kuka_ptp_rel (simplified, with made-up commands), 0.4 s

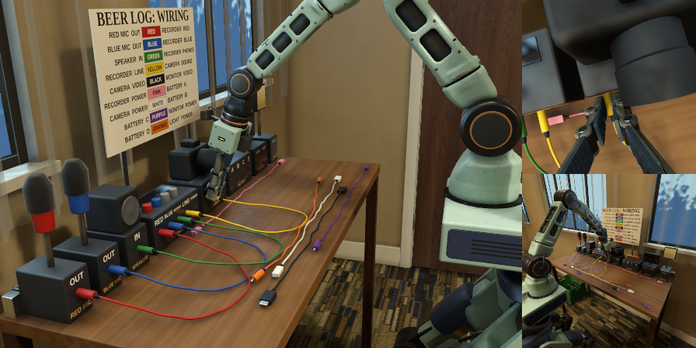R joints 1 33 2 100 -3 29 4, 626 9 63, 33 0 -95, -1 -100 0, 11. Torso joints 280. Base. Camera 87 1077 480, 35 -89 -30, -93 -35 -3

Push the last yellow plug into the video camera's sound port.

PTP_REL {A1 -0.15, A2 -0.54, A3 -0.14, A4 1.07, A5 -0.16, A6 -1.42, A7 0.14}
GRIP(21.8)
